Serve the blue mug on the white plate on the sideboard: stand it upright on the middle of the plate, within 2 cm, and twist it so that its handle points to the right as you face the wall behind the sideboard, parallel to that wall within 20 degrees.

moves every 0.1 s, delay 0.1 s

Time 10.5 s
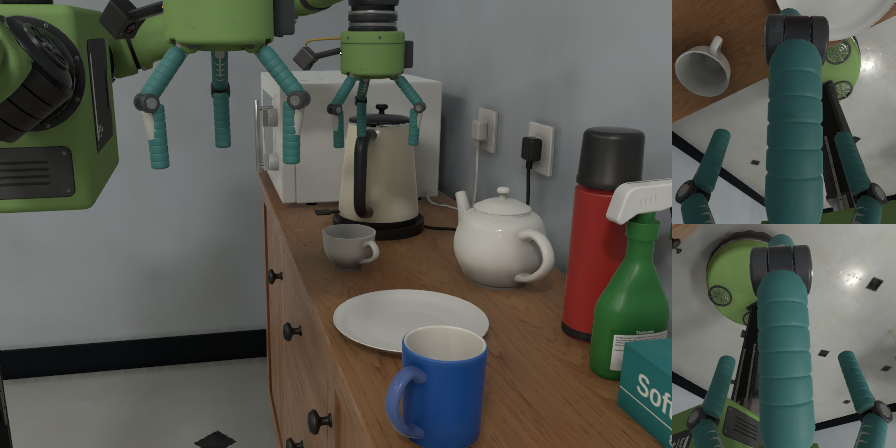C516 R476526386500600500519500402102e422487346 L511538477500600500519500402102e471492534

hold
R501501500
R505503498501503500500
R512507496503507499500e507513496
R521513493506512498500e512525493
R530520492508517498500e519534492
R538528491509521499500e527540494
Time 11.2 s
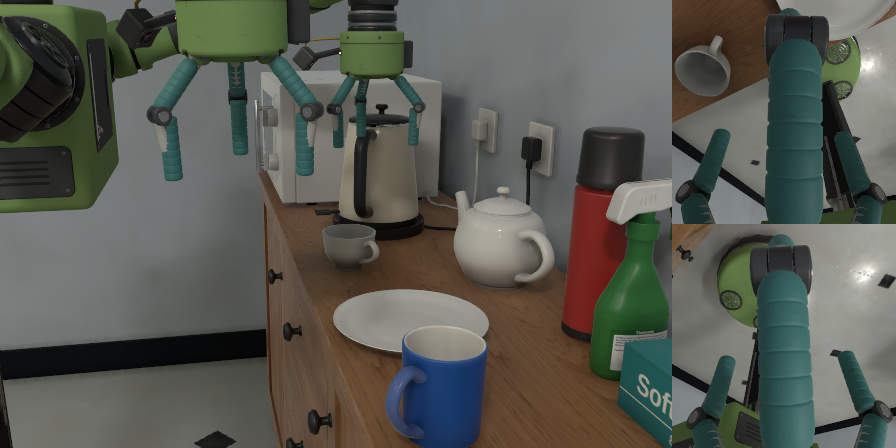C516 R480529385501600504510504401102e424490345 L511538477500600500519500402102e471492534

R545536494508523501500e533544496
R550543499507524502500e542545501
R553548505504525504500e546547507
R554551511501524504500e550543513 Le500500500
R552551516498522505500e553537519
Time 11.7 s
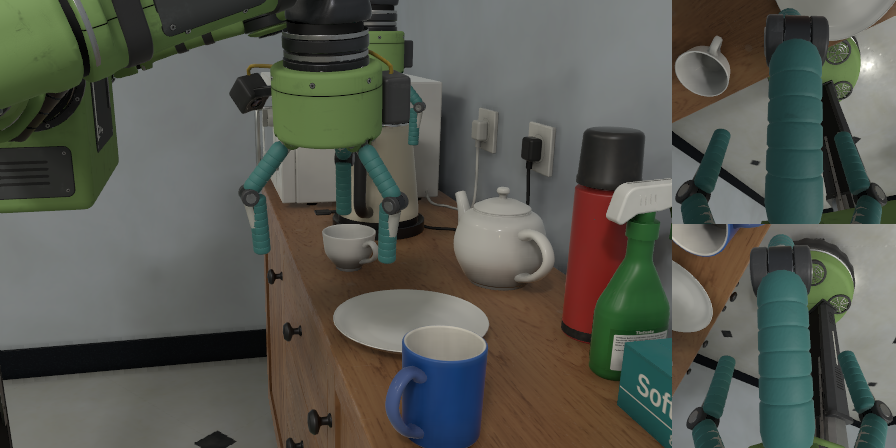C516 R500545384502599514476514404102e438508344 L511538477500600500519500402102e471492534

R549547521495520504500e551528523
R545540523492517503500e548523526
R539533523491514501500e542516526
R532526520491511500500e535511524
R523519516492508499500e526505519
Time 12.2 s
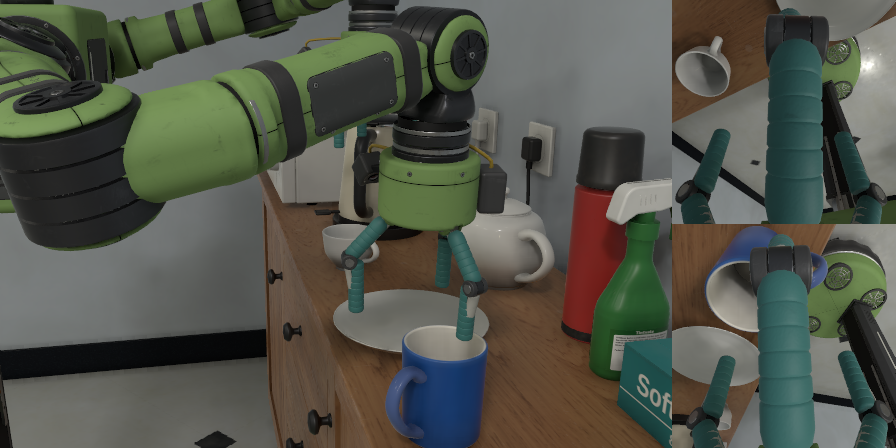C516 R519563392499600506451505413102e459521353 L511538477500600500519500402102e471492534

R515511510
R508505505497502498500
hold
hold
R500500500500500500500
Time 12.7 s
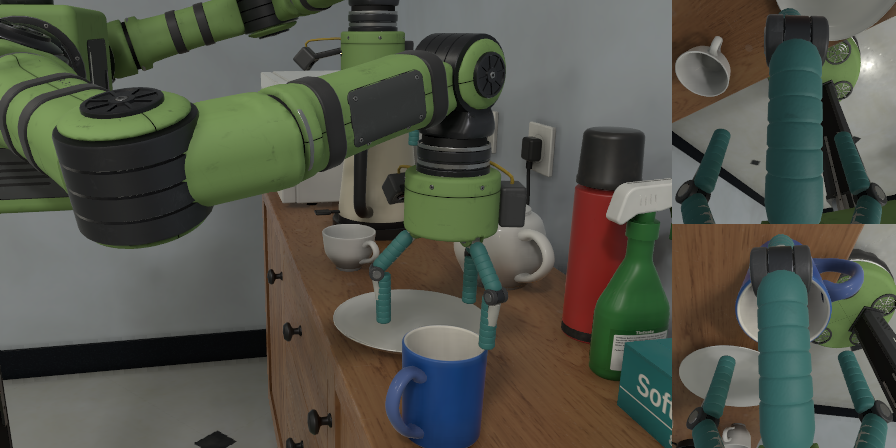C516 R524567395500600500447500415102e466523358 L511538477500600500519500402102e471492534

hold
hold
R500508500
R500516500
R499527500
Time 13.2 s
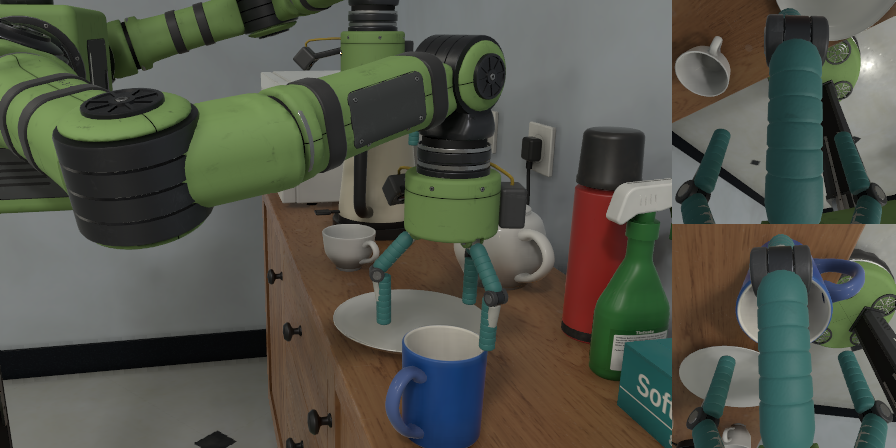C516 R524568395500600500447500415102e466523358 L511538477500600500519500402102e471492534

R500531500
R500531500
R500526500
R500517500
hold
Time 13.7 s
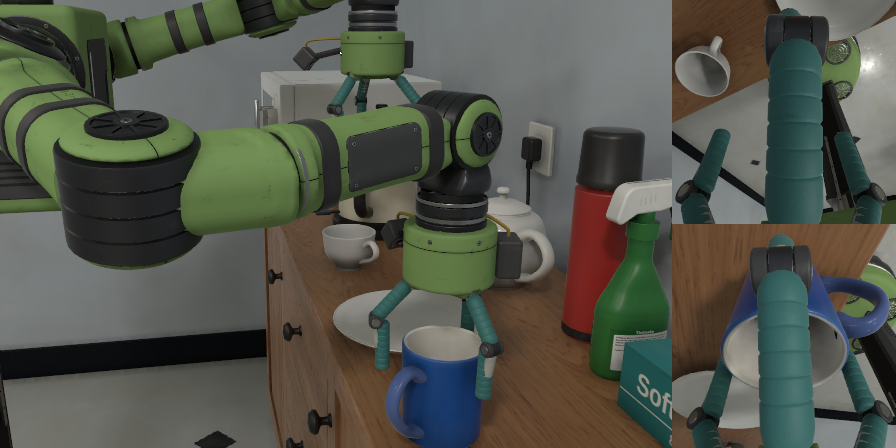C516 R524580395500600500447500415102e465526358 L511538477500600500519500402102e471492534

hold
hold
R500500500500500500460
R500500500500500500460
R500500500500500500460
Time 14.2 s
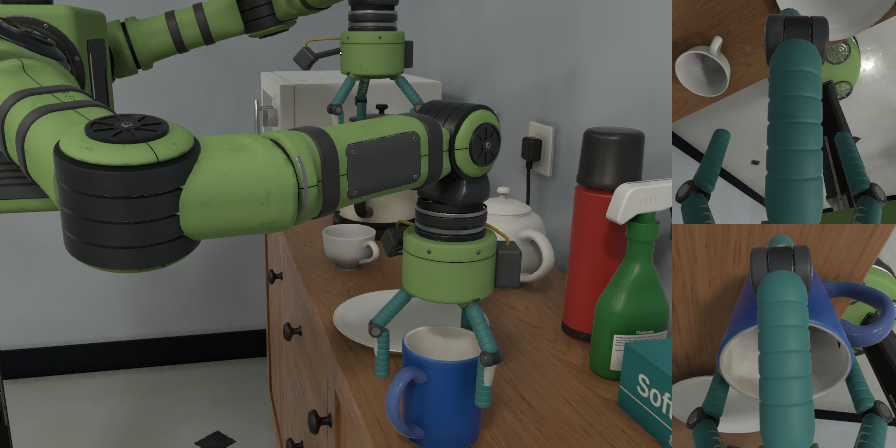C516 R524581395500600500447500415098e465527358 L511538477500600500519500402102e471492534

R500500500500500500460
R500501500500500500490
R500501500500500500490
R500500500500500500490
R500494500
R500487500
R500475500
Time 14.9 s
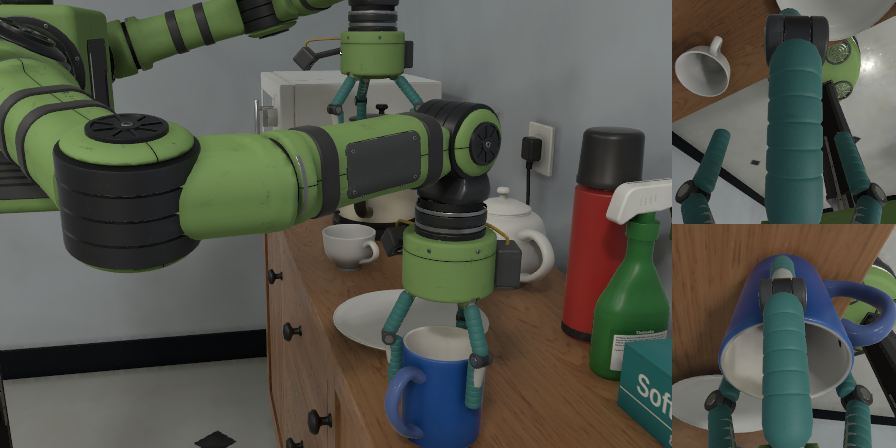C516 R524581395500600500447500415076e465527358 L511538477500600500519500402102e471492534

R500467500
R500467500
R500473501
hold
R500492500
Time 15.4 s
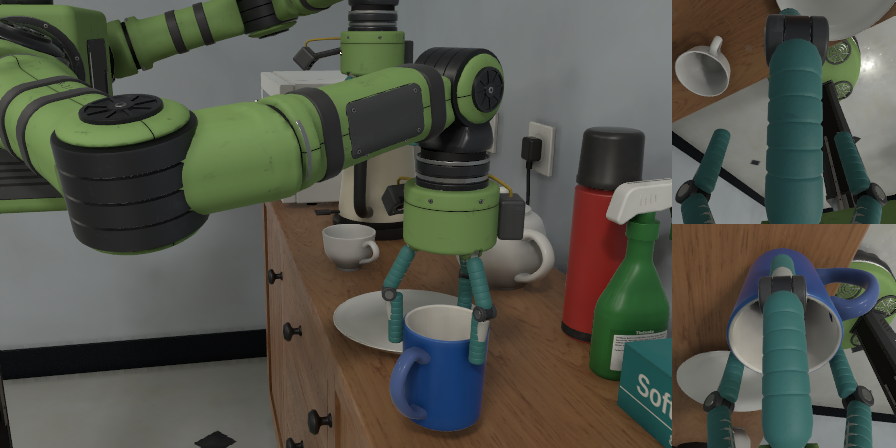C516 R524569395500600500447500415078e466524358 L511538477500600500519500402102e471492534

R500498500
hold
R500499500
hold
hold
